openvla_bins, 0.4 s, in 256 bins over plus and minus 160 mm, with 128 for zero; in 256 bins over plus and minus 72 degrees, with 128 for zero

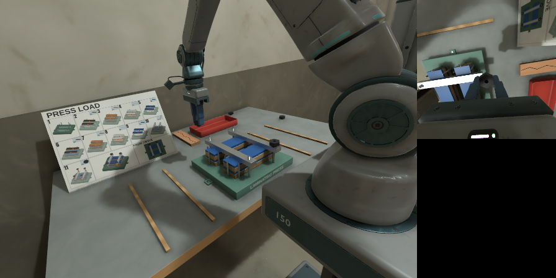R -38 -68 713, 10 91 41, -52 -30 80, 30. Base. Camera 404, -10 -90 -42

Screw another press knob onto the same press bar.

168 117 142 128 118 124 38 128 128 128
